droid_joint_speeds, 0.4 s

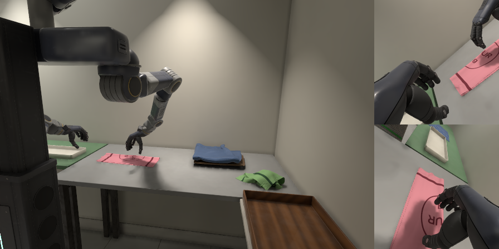R joints 14 91 -144 58 14 33 79, 564 -40 853, 2 12 -99, 24 96 12, 67, tips 15 6 125, 21 88 126, 4 88 126, -13 89 122, -28 90 109. L joints 63 -23 -36 124 31 -60 -51, 433 202 922, 41 -8 -91, -89 18 -42, 47, tips 15 -16 124, 21 -78 125, 4 -78 125, -12 -78 122, -28 -80 110. Torso joints 620. Base. Camera -549 -515 1259, 97 14 -21, 15 -99 2

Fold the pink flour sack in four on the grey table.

[-0.42, -0.23, 0.04, -0.66, -0.47, 0.42, 0.28, 0.27, 0.000, -0.005, 0.000, 0.000, 0.002, 0.000, 0.000, 0.000, 0.000, 0.000, 0.005, 0.000, 0.000, 0.002, -0.001, 0.04, 0.21, -0.17, 0.18, -0.25, -0.32, 0.41, 0.49, 0.000, 0.003, 0.000, 0.000, -0.003, 0.000, 0.000, 0.000, 0.000, -0.001, -0.003, 0.000, 0.000, -0.004, 0.000, 0.001, 0.000, 0.000, 0.000]
